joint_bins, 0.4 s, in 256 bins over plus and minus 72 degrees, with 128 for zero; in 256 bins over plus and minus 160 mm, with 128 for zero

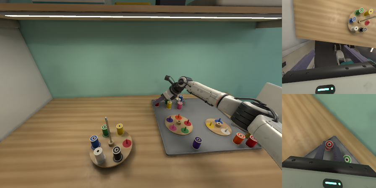R joints 73 45 -68 52 -87 54 -30, 720 -357 40, 56 31 -77, 49 -87 0, 30. L joints 145 53 -112 104 -53 105 -131, 370 269 297, 0 0 -100, 0 -100 0, 128. Torso joints 279. Base. Head -20 30. Camera 155 -31 474, 81 -29 -50, -34 -94 0

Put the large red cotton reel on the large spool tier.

130 132 127 136 126 130 134 45 128 128 128 128 128 128 128 255 128 128 128 128 128 128
